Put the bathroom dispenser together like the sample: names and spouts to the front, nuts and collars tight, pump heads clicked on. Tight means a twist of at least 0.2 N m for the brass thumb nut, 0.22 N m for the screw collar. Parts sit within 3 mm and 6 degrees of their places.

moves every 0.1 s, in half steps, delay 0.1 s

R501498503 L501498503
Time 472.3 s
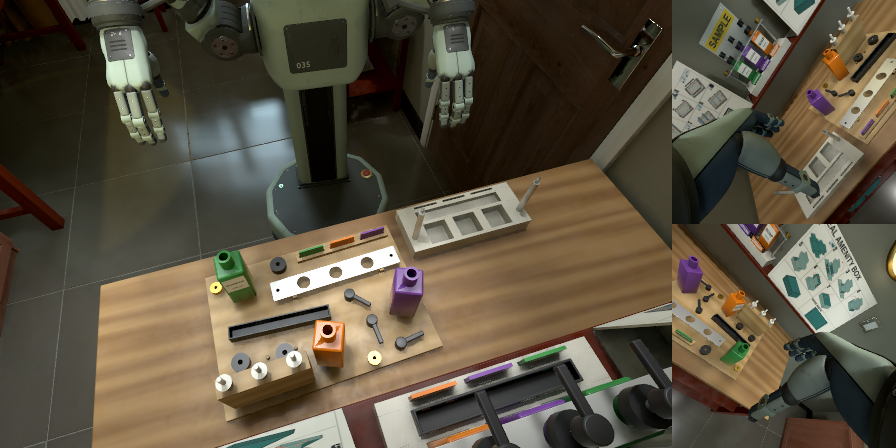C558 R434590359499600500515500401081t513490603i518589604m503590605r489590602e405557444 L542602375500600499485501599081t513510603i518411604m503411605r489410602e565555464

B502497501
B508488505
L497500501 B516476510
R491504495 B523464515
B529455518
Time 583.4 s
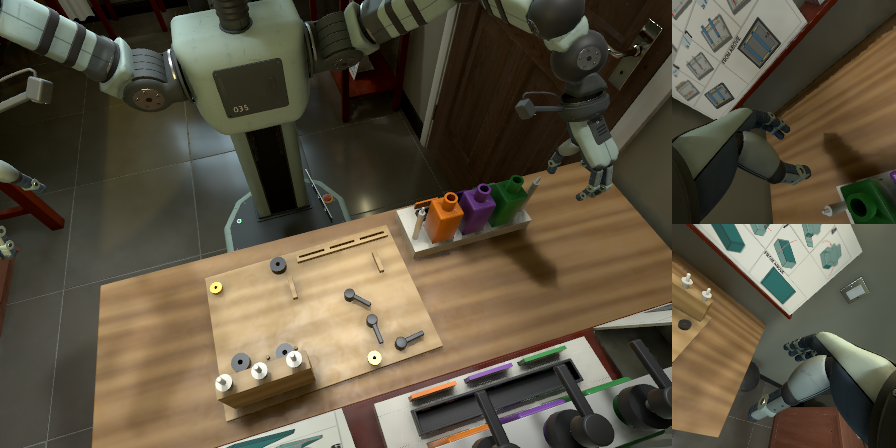C558 R397595316500600500498500400081t513490603i518589604m503590605r489590602e365562395 L599625350500600500446500584052t513493605i520428605m505429605r492466555e560580433

hold
L495498518500520500500
L490498537500540500500
L489498553500556500500
L488500559500562500500
L486500558499564502500
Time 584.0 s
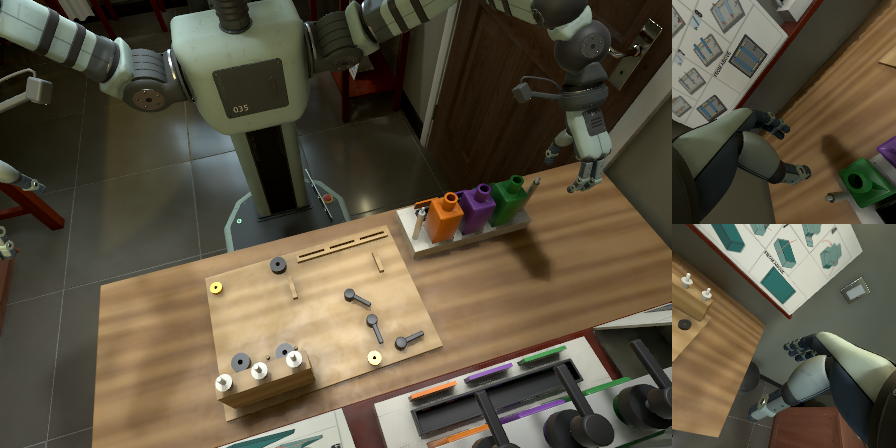C558 R397595316500600500498500400081t513490603i518589604m503590605r489590602e365562395 L597625356501600500468500595052t513493605i520428605m505429605r492466555e563582441

L484500557499566502500
L487498556500566500500
L487498556500564500500
L486498558500564500500
L486500558500564500500
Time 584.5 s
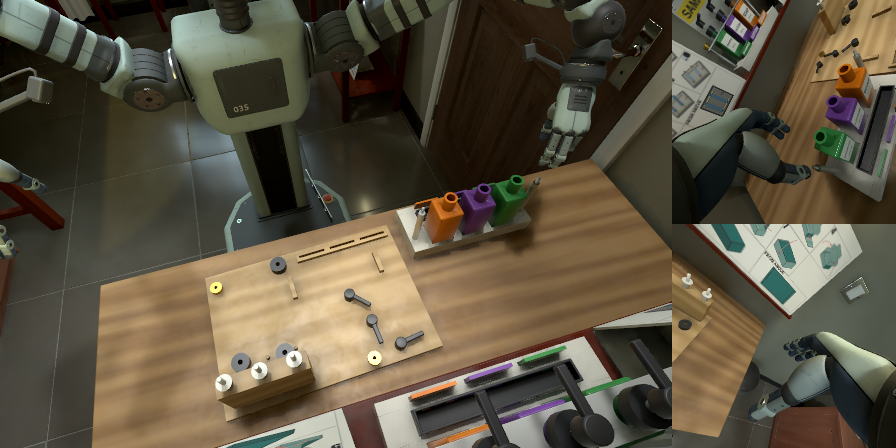C558 R398595316500600500498500400081t513490603i518589604m503590605r489590602e365562395 L594626372500600499531501595052t513493605i520428605m505429605r492466555e564583448

L486500558502566501500
L487500556502564501500
L487498549500556500500e478476464
L487498542500546500500
L491498528500530500500
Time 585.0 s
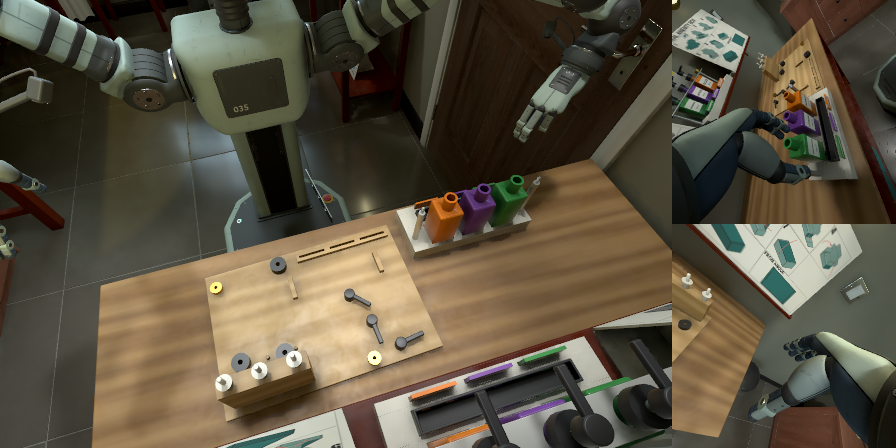C558 R398595316500600500498500400081t513490603i518589604m503590605r489590602e365562395 L592626386500600499576500565052t513493605i520428605m505429605r492466555e558576442

L495500516502516501500
hold
L498500503500502500500
hold
hold
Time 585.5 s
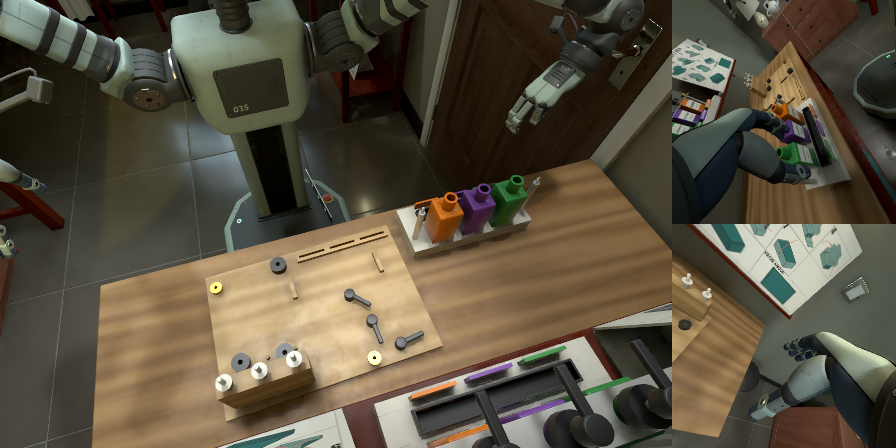C558 R398595316500600500498500400081t513490603i518589604m503590605r489590602e365562395 L591626389500600500583500556052t513493605i520428605m505429605r492466555e558575441

L494512513
L490532522
L487554539500502500500
L486566548
L486572551e534548546
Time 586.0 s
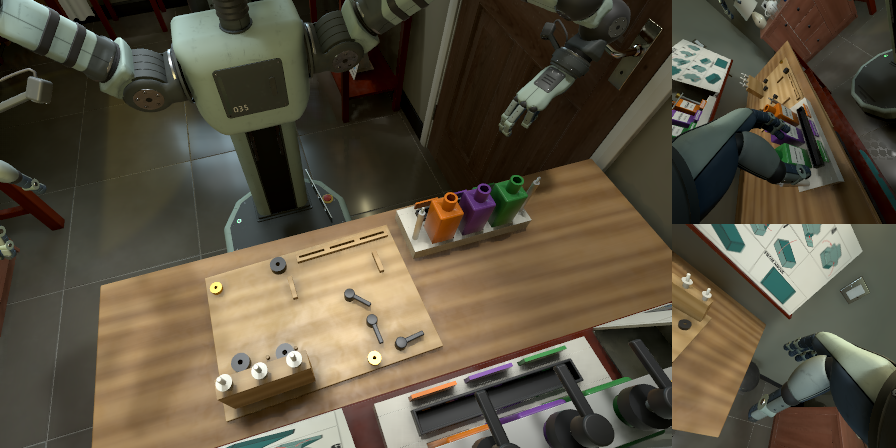C558 R397595316500600500498500400081t513490603i518589604m503590605r489590602e365562395 L589635394500600500583500556052t513493605i520428605m505429605r492466555e561578451

L485572548500502500500e547578533
L489556538502504501500t500498500i500503500m500504500e538570518
L493528522t500494500i500506500m500507500
Lt500491500i500510500m500510500
Lt500489500i500511500m500508500
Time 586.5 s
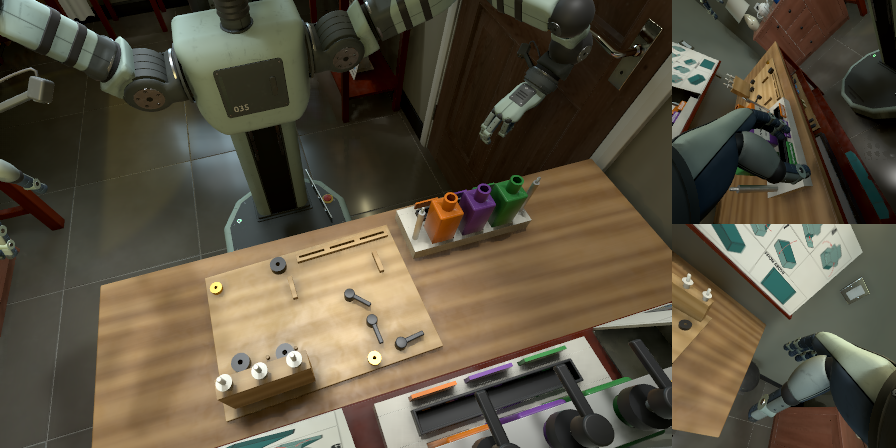C558 R398595316500600500498500400081t513490603i518589604m503590605r489590602e365562395 L587648403499600500584501554047t513491605i520431605m505432606r492466555e568590456

Lt500491500i500505500m500506500
L499498502t500496500i500504500m500504500
Lm500501500
L497508505503500499500t500495498i500505499m500504499r500500499
L494524513510500499500t500499500i500501500m500501500r500500501
